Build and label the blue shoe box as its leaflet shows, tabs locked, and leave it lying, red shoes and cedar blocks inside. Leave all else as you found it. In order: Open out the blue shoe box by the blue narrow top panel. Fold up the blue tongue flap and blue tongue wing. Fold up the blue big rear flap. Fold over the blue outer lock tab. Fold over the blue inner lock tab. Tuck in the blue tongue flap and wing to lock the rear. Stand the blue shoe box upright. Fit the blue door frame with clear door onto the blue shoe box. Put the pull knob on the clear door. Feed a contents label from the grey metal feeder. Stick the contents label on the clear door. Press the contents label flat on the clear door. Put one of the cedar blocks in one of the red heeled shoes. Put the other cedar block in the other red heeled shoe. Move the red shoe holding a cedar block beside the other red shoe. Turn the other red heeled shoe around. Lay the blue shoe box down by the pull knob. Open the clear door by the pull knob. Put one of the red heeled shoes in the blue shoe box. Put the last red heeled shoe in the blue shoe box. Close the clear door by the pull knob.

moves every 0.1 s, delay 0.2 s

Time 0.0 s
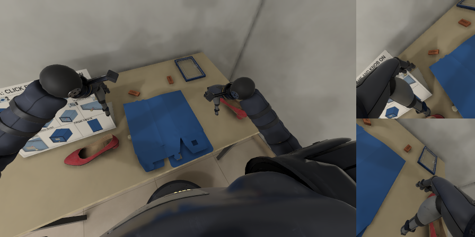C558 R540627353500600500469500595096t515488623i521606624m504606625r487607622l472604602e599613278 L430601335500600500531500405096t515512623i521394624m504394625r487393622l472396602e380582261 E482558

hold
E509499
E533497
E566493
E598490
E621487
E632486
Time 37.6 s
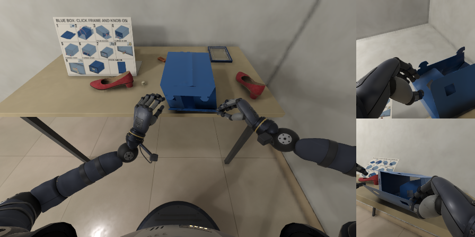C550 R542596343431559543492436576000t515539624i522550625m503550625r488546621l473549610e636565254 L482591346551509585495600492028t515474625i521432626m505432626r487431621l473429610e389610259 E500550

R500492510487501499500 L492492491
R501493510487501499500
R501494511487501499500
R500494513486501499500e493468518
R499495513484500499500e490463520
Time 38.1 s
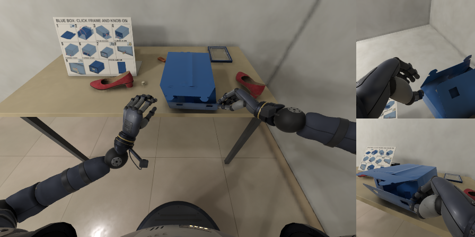C550 R542592347432568527492457590000t515539624i521550625m502551626r488543619l473549610e635554261 L477587340551509585495600492028t515474625i521432626m505432626r487431621l473429610e383605255 E500550

R499496512485500499500e487461520
R499497510489500499500e486463517
R501498508491501499500e486468514
R502498507492501499500e488475510
R501498508492501499500m503488493r501500500e489482510
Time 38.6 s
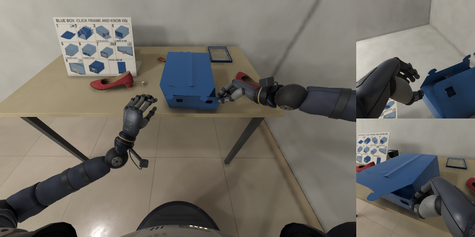C550 R542590353433573509492480598000t515539624i521550625m502551626r488543619l473549610e630535271 L477587340551509585496600492028t515474625i521432626m505432626r487431621l473429610e383606255 E500550

R500498510490501499500
R500498511488500499500
R500499507491499499500
R500499503496500500500m504487492
hold
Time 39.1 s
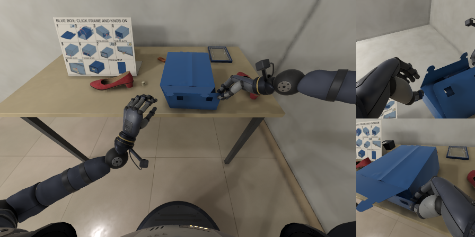C550 R543589358434575497493498600000t514539624i521550625m501551626r489543619l473549610e625530276 L477587340551509585496600492028t515474625i521432626m505432626r487431621l473429610e383606255 E500550

hold
L493500489503499499500t500501500i500499500m499499500r500499500l500499500
L489499479507497499500t500504500i500496500m499496500r500496500l500496500
L497499483510496498500m500496500
L509500494513495497500
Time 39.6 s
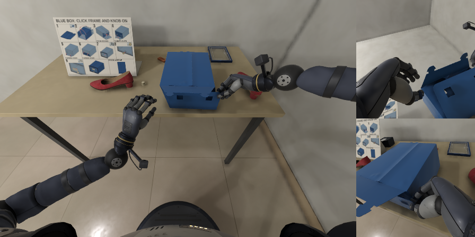C550 R543589358433574494493501600000t514539624i521550625m501551626r489543619l473549610e625531277 L476587338551507586496600494028t515475625i521431626m504431626r487431621l473429610e382605253 E500550

L515501500514494497500
L516500501514493497500
L516499500514494497500
L516499500514494497500
Rm504486491 L515499500514494496500
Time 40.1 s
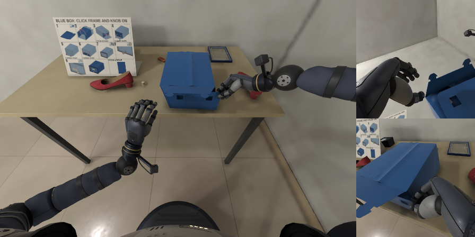C550 R543589358433574495493501600000t514539624i521550625m501550626r489543619l473549610e625531277 L479586334541484590500598518036t515478625i521428626m504428626r487427621l473425610e390613254 E500550

L516500500514494497500
L516500501514494497500
Rm502488493 L514499501513494497500
L509499500508496498500
hold
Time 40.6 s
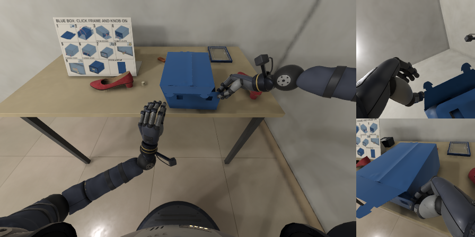C550 R543589358433574495493501600000t515539624i521550625m503551625r489543619l473549610e625531277 L487584334529457586503590544036t515478625i521428626m504428626r487427621l473425610e406621262 E500550

Rm501489494
hold
Rm499490494 L500499502t500493500i500505500m500505500r500504500l500503500
Rm497493496 L503494510t500492500i500506500m500506500l500504500
Rm499491495 L506489519t500492500i500506500m500506500r500504500
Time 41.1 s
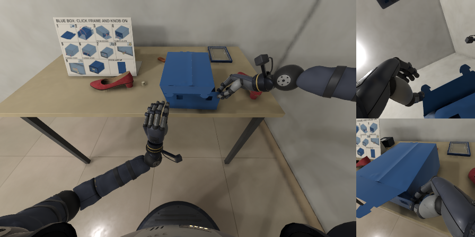C550 R543589358433574495493501600000t515539624i521550625m507551626r489543619l473549610e625531277 L489584334525451583503587550036t515478625i521428626m504428626r487427621l473425610e410623264 E500550

Rm502488493 L506487522t500494500i500506500m500506500r500504500l500505500
L506489519t500494500i500506500m500506500r500504500l500505500
Rm498491495 L503495510t500494500i500506500m500506500r500504500l500505500
Rm496494497 Lt500494500i500506500m500506500r500504500l500505500
Rm498492496 L500502500t500494500i500506500m500506500r500504500l500506500
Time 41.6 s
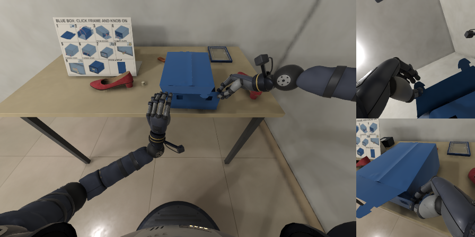C550 R543589358433574495493501600000t515539624i521550625m508551625r489543619l473549610e625531277 L492579342525451583503586550016t515468625i521437626m504437626r487434621l473432610e414621270 E500550

Rm501488494 L500504500t500494499i500506499m500506499r500504500l500506500
L500505500t500499499i500501499m500506499r500504500l500506500
Rt505532484m499490495 L500504500t501494498i499503499m500501499r500507500l500509500
Rm497492496 L500503501t501487496i499506498m500501499r500510500
L500503501t502480493i499510497m500503498
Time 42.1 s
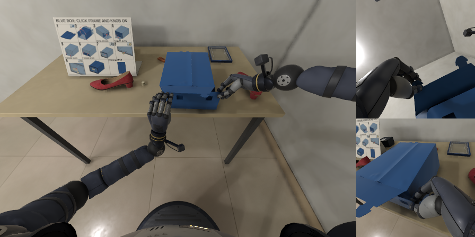C550 R543589358433574495493501600000t515539624i521550625m508551626r489543619l473549610e625531277 L492580343525451584503587550001t515461625i521444625m504446625r487440621l473441610e414622271 E500550

Rm499490494 Lt502480492i499511496m500505497
L500500500502500500500m500506497
Rm501489493 L500500503508500500500
Rt506532483m502488493 L500499505513500500500t502483493
Rm501489494 L500499506516500499500
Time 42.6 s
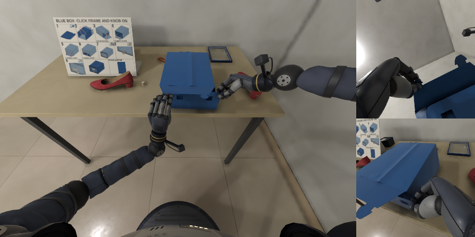C550 R542589358433574495493501600000t514539624i521550625m503551625r489543619l473549610e625531277 L492581344525450583503586551000t515457624i520445625m504445625r487450621l473448610e415622271 E500550

Rm497492496 L500499506517500499500
L501499506516501499500
Rm500489494 L501499505515501499500e512487524
L500499503509500500500e506490517
hold
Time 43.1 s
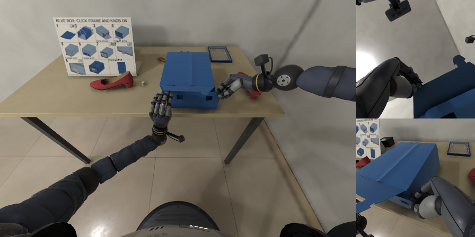C550 R543589358433574495493501600000t515539624i521550625m504551625r489543619l473549610e625531277 L493580346525428565504568573000t515457624i520445625m504445625r487450621l473448610e422618282 E500550

Ri499483491m503488493
hold
hold
Ri500484493m504487493
Lt501483493i500512495
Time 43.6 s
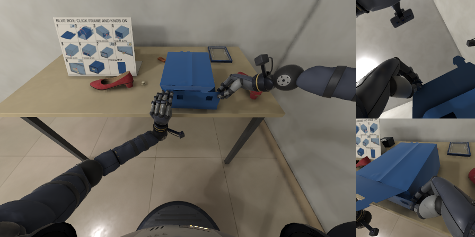C550 R542589358433574495493501600000t514539624i519550625m501551625r489543619l473549610e625531277 L493580346525423559504562579000t515457624i520445625m504445625r487450621l473448610e424615286 E500550

L499500501
Ri499483491
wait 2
Lt500492497i500506498m500503499
Lt500499500i499500500m500501500
Lt500501500i500498500m500498500r500498500l500498500
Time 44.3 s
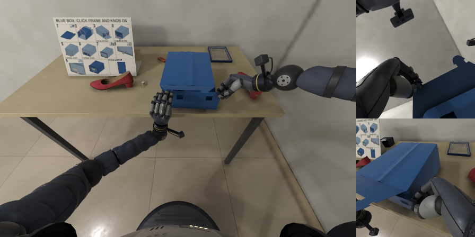C550 R542589358433574495493501600000t514539624i520550625m501550625r489543619l473549610e625531277 L492580347525423559504562579000t515457624i521445625m504446625r487450621l473448610e424615286 E500550

Lt500502500i500497500m500497500r500497500l500497500
Lt500503500i500496500m500496500r500495500l500495500
Lt500510500i500493500m500492500r500488500l500491500
Lt500517500i500485500m500485500r500485500l500486500
Lt500516500i500488500m500488500l500484500
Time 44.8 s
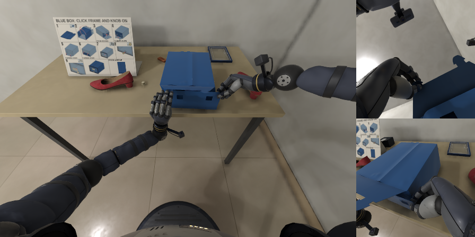C550 R543589358434575495493501600000t514539624i520550625m502550625r489543619l473549610e625531277 L492580347525423559504562579003t515460624i521442625m504442625r488447621l473445610e424615286 E500550

Lr500489500
Ll499493499
hold
hold
Rt505533483i499483492m504487492
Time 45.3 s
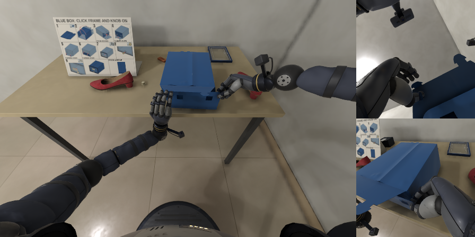C550 R543589358434575495493501600000t514539624i520550625m502550625r489543619l473549610e625531277 L492580347525423559504562579035t514478624i520428625m504428625r487428621l473426609e424615286 E500550

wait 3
L499500499
L499502498
L497509493
L495519485
L504520481498500500500
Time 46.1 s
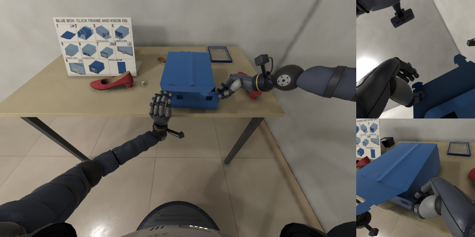C550 R543589358433574495493501600000t514539624i521550625m502550625r489543619l473549610e625531277 L492580346525423559504562579036t514479624i520428625m504428625r487427621l472425609e423615286 E500550

L524511482493500500500
L540503484489500500500
L546499485488500501500
L548497486488500501500e522506498
L547497487488500501500e522500506
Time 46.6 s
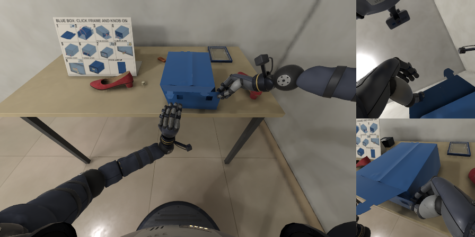C550 R543589358433574495493501600000t514539624i521550625m502550625r489543619l473549610e625531277 L503587337525431568504571571036t514479624i520428625m504428625r487427621l472425609e426620280 E500550

L536498490491500501500e518500505
L517499495e509501501
L503500499499500500500e502500500
L499500500
hold
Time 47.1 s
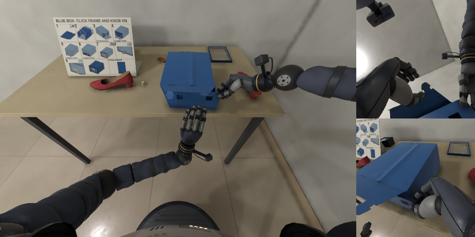C550 R542589358433574495493501600000t514539624i521550625m502550625r489543619l473549610e625531277 L521587332525442578503581559036t514479624i520428625m504428625r487427621l472425609e436622280 E500550

Rt504533483i498482491m504486492 L500495500496500500500
L499487499488501501500
L499486499487501501500
Rm503487493 L499493499
hold
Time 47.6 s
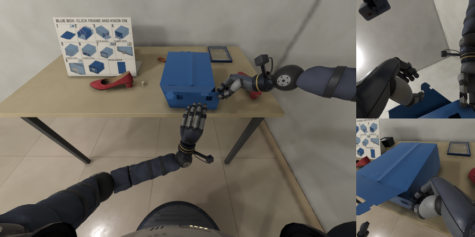C550 R543589358433574495493501600000t514539624i521550625m502550625r489543619l473549610e625531277 L521584333526451584503587550036t514479624i520428625m504428625r487427621l472425609e434623278 E500550

L500500500
hold
L501496505t501494500i501505500m500505500r500504500l500506500
L505491515
L507489521t500495500i500505500m500505500r500504500l500506500
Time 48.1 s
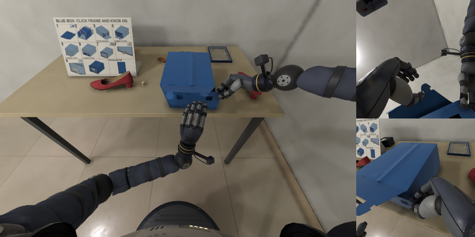C550 R543589358433574495493501600000t514539624i521550625m502550625r489543619l473549610e625531277 L521583333526454585503588547036t514479624i520428625m504428625r487427621l472425609e433623277 E500550

L506489521t500496500i500505500m500505500r500504500l500505500
L504492515t500496500i500505500m500505500r500504500l500505500
L502497506t500496500i500505500m500505500r500504500l500505500
L500502501t500496500i500505500m500505500r500504500l500505500
L500504499t500496500i500505500m500505500r500504500l500505500
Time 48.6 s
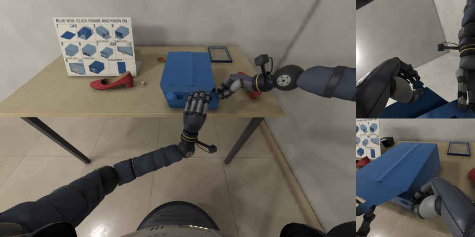C550 R543589358433574495493501600000t514539624i521550625m502550625r489543619l473549610e625531277 L524578342526454585503588547019t515471624i521437625m504437625r487434621l472435609e437620283 E500550

L500504499t500496500i500506500m500505500r500504500l500504500
L500504500t500495500i500506500m500505500r500504500l500504500
L500504501t500495500i500506500m500505500r500504500l500504500
Ri498481490 L500504501t500495500i500506500m500505500r500504500l500504500
L500503501t500499500i500502500m500501500r500506500l500506500
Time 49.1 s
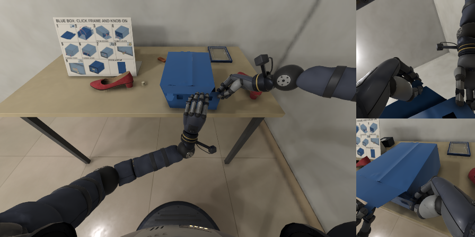C550 R543589358433574495493501600000t514539624i521550625m502550625r489543619l473549610e625531277 L524580342526454585503588547005t515464625i521445626m504445625r487440621l472442609e437620283 E500550

Lt500493497i499505498m501501499r500510500l500506500
Ri499482491 L500500502504500500500t501485494i499508496m501503498
L500500504511500499500t502481492i499510495m501504497
L500500506516500499500t502483493
L500500506518500499500i499511496m500505498r500501500l500502500
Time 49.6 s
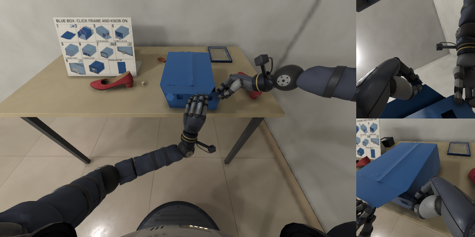C550 R543589358433574495493501600000t514539624i520550625m502550625r489543619l473549610e625531277 L524581343526450582503586551000t516460624i521448625m504448625r487451621l472449609e438620284 E500550

L500500506518500499500i499512495
L500500506518500499500
L500500505514500499500
hold
hold
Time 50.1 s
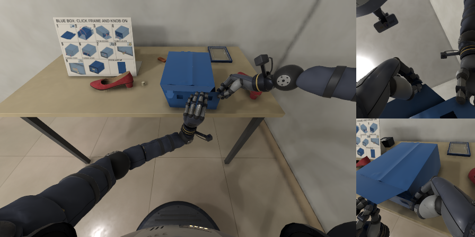C550 R543589359433574495493501600000t514539624i520550625m502550625r489543619l473549610e625531277 L524580345525425561505564577000t516459623i521448625m504448625r487452621l472451609e447612293 E500550

hold
Lt501486495i499510496
Lt500494498i499505498m500502499
Lt500501500i500499500m500499500
Lt500502500i500498500m500498500r500498500l500498500
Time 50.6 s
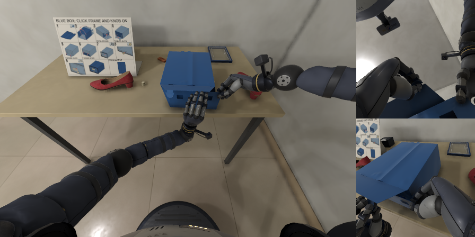C550 R543589358434575495493501600000t514539624i520550625m502550625r489543619l473549610e625531277 L524580345525423559505562579000t516460623i521448625m504448625r487453621l472451609e449611294 E500550

Lt500503500i500497500m500497500r500496500l500496500
Lt500503500i500496500m500496500r500495500l499495500
Lt500510500i500489500m500490500r500486500l500485500
Lt500516501i500484500m500484500r500482500l499481501
Lt500513501l500483500
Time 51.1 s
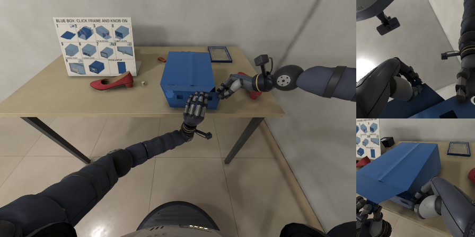C550 R543589358434575495493501600000t514539624i520550625m502550625r489543619l473549610e625531277 L524580345524423559505562578004t516463624i521444626m504444625r487449621l472448609e449611294 E500550

Lr500489500l500490500
Ll501495500
Lm500499500
hold
hold
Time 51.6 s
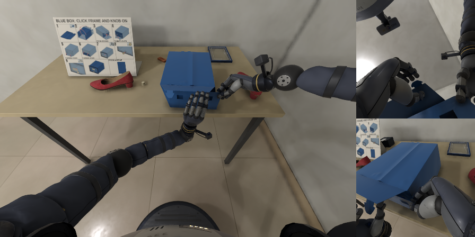C550 R543589358434575495493501600000t514539624i520550625m502550625r489543619l473549610e625531277 L524580345525423559505562578035t515478625i521428626m504428625r487428621l472426610e449611294 E500550

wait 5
L500501499
L499502498
L497511491
L494521483499500500500
L495520482493500500500
L499512486487500501500e484518479
L502506490484500501500
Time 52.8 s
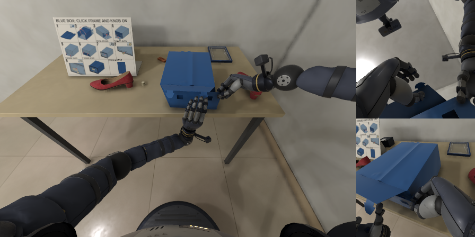C550 R543589358434575495493501600000t514539624i520550625m502550625r489543619l473549610e625531277 L522585341525424560505562578036t515478625i521428626m504428625r487427621l473425610e447613292 E500550

L503504493483500501500
L504502494482500501500
L504501495482500501500
L504501494483500501500
L504501494483500501500
